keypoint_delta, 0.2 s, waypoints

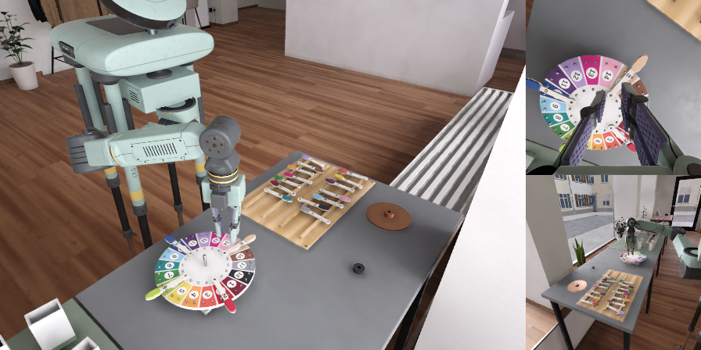R -88 585 648, -1 100 -1, 98 1 -19, 23. Base. Camera 690, 0 55 83, 100 1 0

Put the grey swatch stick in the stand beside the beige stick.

R549506545501500490503500514 B500500500
